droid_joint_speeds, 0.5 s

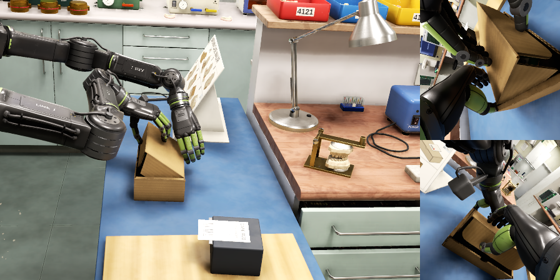R joints 71 7 -86 97 21 -97 91, 514 56 123, 23 -3 -97, 97 -11 23, 52, tips 15 13 125, 21 80 126, 4 80 125, -13 80 122, -28 83 110. L joints 74 18 -81 51 -72 56 96, 625 54 62, 30 -4 -95, 15 99 0, 51, tips 15 -14 125, 21 -80 125, 4 -80 125, -12 -81 122, -27 -83 109. Torso joints 440. Base. Camera 240 -1293 778, 29 86 -43, 96 -28 8

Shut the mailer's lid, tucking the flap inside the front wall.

[-0.07, -0.01, -0.18, 0.03, -0.29, 0.00, 0.15, 0.59, 0.001, 0.000, -0.002, 0.000, 0.000, 0.000, 0.000, 0.000, 0.000, 0.000, 0.000, 0.000, 0.000, 0.000, 0.000, 0.00, 0.00, 0.00, 0.00, 0.00, 0.00, 0.00, 0.47, 0.000, 0.000, 0.000, 0.004, -0.001, 0.002, 0.000, 0.000, 0.000, 0.000, 0.000, 0.000, 0.000, 0.000, 0.000, -0.001, 0.000, 0.000, 0.000]
